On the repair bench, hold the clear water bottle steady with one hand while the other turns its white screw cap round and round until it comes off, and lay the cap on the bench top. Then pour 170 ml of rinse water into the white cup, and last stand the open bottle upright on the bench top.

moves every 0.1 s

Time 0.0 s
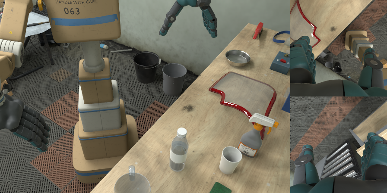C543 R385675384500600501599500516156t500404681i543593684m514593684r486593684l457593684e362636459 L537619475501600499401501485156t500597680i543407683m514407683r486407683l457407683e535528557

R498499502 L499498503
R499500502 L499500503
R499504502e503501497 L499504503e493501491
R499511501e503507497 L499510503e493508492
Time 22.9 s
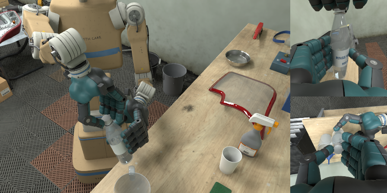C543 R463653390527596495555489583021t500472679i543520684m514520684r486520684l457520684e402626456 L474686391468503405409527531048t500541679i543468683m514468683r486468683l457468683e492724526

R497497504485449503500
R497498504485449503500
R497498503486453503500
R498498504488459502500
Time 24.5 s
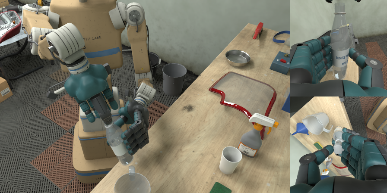C543 R462649391527596495456517588022t500472680i543520684m514520684r486520684l457520684e402622457 L474688391468503405409527532048t500541679i543468683m514468683r486468683l457468683e492724527

R496496505500501500500 L507504505498499505500
R498501503501503500500 L513503507498499509500
R500507503502505499500 L519502509498498512500
R502515503503509498500 L525503509499498514500
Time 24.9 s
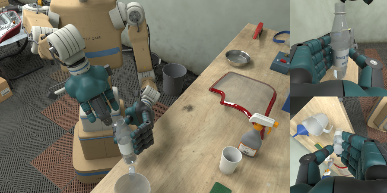C543 R463651390528596495462515591022t500472680i543520684m514520684r486520684l457520684e402621457 L481690394470496405405514529048t500541679i543468683m514468683r486468683l457468683e497725532

R504521502505513497500t500519494i500490497l500490497 L528505508499498516500
R505526502506516496500t500522492i500489496m500487495r500488495l500489496 L532505506500498517500
R506529504507516496500t500524491i500488496m500486495r500486495l500488496 L536506504502498516500
R507532505508516496500t500526490i500487495m500486494l500487495 L538505502503498516500
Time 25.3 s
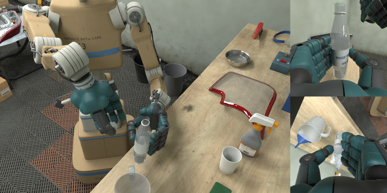C543 R466662390531595497482509598022t500472680i543519684m514519684r486519684l457519684e402630456 L495693396474490404404492527048t500541679i543468683m514468683r486468683l457468683e508724539

R508532506508516496500 L539506501504498516500
R507533507507515497500 L540505501504497516500
R506533506507515497500 L541504500505497515500
R507533506508516497500 L540503500506498515500
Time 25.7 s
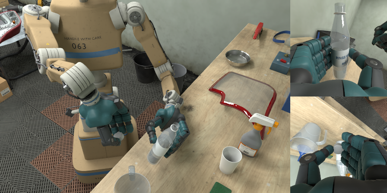C543 R471679391536593501510495599021t500472680i543519684m514519684r486519684l457519684e403642456 L516697396479492402409464522048t500541679i543468683m514468683r486468683l457468683e521719542

R507532505507516497500 L540502500505498516500
R506531505507516497500 L539502500505497516500
R506530504507517497500 L538502501506497515500
R505529503506517497500 L536501502506497515500
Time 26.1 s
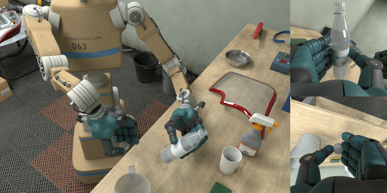C543 R475693392540592501534484592021t500472680i543519684m514519684r486519684l457519684e403652458 L534699396484496401420441515047t500541679i543468683m514468683r486468683l457468683e533712543

R505528502506517498500 L534502503505497515500
R505527502506517498500 L529502503504497514500
R504526501505517498500 L523501503504497512500
R502527500505517498500 L515500503503498509500
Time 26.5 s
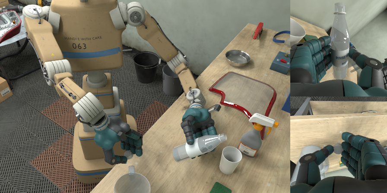C543 R478706391542591499557475578021t500472680i543519684m514519684r486519684l457519684e404659460 L546701397488500401434426508047t500541679i543468683m514468683r486468683l457468683e539707544

R503525500505517498500 L508499502502499505500
R502525500504517498500 L503498502501499502500
R502523500504517498500 L499497501
R501521500504516498500
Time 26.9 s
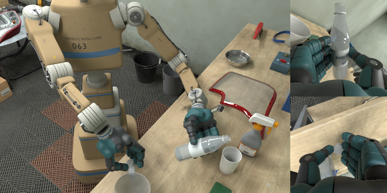C543 R480717389543590495574468559021t500472680i543519684m514519684r486519684l457519684e404665462 L548702397489501401436424507047t500541679i543468683m514468683r486468683l457468683e540706545

R500517500503513499500
R499512502502509499500
R498505503500505499500
L498496502499500501500
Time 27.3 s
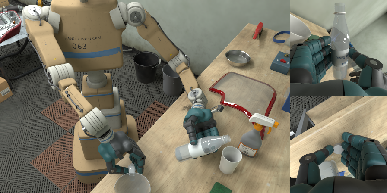C543 R481723388543590492580466549021t500472680i543519684m514519684r486519684l457519684e405667463 L548702397489500401436424507047t500541679i543468683m514468683r486468683l457468683e540706544

Rt500523492i500489496m500487495r500487495l500489496
R498498504500500500500t500518495i500491497m500489496r500489496l500491497 L498497501
R498498504
hold
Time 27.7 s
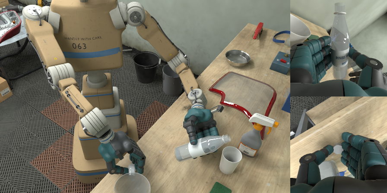C543 R481723388543590492580466548022t500471680i543519684m514519684r486519684l457519684e405667463 L548702397489500401436423508047t500541679i543468683m514468683r486468683l457468683e540706544

hold
hold
hold
L498495501
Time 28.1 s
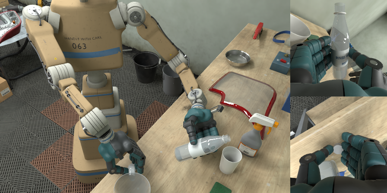C543 R481723388543590492580466548022t500471680i543519684m514519684r486519684l457519684e405667463 L548702397489500401436423508047t500541679i543468683m514468683r486468683l457468683e540706544

hold
hold
L498497502
Rt500518494m500490496r500490496
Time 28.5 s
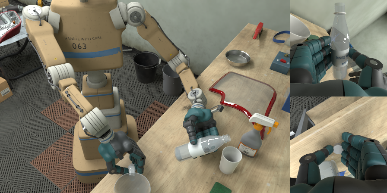C543 R481723388543590492580466548022t500471680i543519684m514519684r486519684l457519684e405667463 L548702397489500401436423508047t500541679i543468683m514468683r486468683l457468683e540706544

R497499504t500513496i500493498m500492497r500492497l500493498
R497502504t500510497i500495498m500493497r500494497l500495498
R497504504t500507499i500496499m500494498r500495498l500496499
R497497504t500506499m500495498
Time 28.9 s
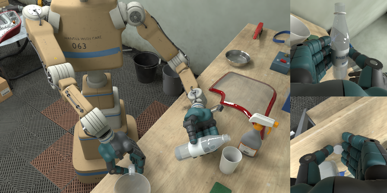C543 R481723388543590491580466549023t500471680i543520684m514520684r486520684l457520684e405667463 L548701397489500401436423508047t500541679i543468683m514468683r486468683l457468683e540706545

R497497504i500496499l500496499
hold
hold
hold
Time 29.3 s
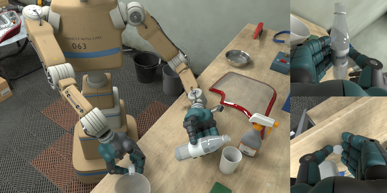C543 R481723388543590492580466548023t500470681i543520684m514520684r486520684l457519684e405667463 L548702397489500401436423508047t500541679i543468683m514468683r486468683l457468683e540706544

hold
Rt500504499i500498499m500497499r500497499l500498499 L497498502500500502500
R497496504t500501500i500499500m500499500r500499500l500499500 L496500502500500505500
Rt500499500i500501500m500501500r500501500l500501500 L496503502501500509500
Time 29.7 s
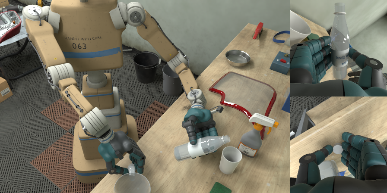C543 R481722388543590492580466548025t500469681i543520684m514520684r486520684l457520684e405667463 L547703397489499401440420507047t500541679i543468683m514468683r486468683l457468683e540707545

R498495504t500499500i500502500m500502500r500502500l500502500 L497505502502500511500
R498494504t500498500i500503500m500503500r500503500l500503500 L497505502502500513500
R498493504t500497500i500503500m500503500r500503500l500503500 L497504502501500515500
R497493504t500492500i500510500m500511500r500511500l500510500 L498502501502500515500
